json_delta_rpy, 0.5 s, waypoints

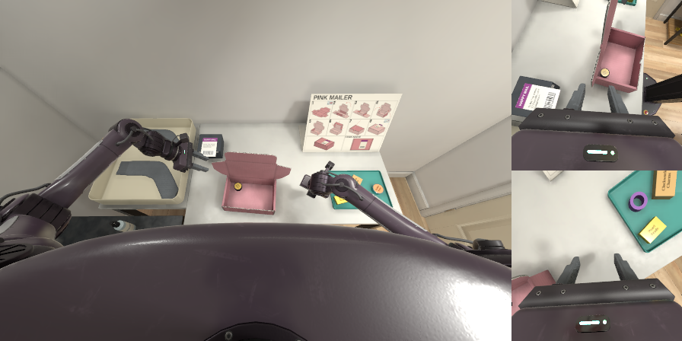R 413 -248 103, 30 -16 -94, -50 -87 -1, 64. L 479 207 202, 6 -64 -77, -99 -12 1, 42. Base. Head 0 63. Camera 117 0 856, 45 0 -89, 0 -100 0

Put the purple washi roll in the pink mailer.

{"right": {"position": {"x": 48.8, "y": -156.0, "z": -31.9}, "rotation": {"roll": 2.2, "pitch": 4.8, "yaw": -20.0}}, "left": {"position": {"x": 0.8, "y": -0.8, "z": -0.2}, "rotation": {"roll": 0.1, "pitch": 0.0, "yaw": 0.0}}, "base": {"forward": 0.0, "left": -0.1, "turn_left": 0.0}, "head": {"pan": 0.1, "tilt": 0.0}}
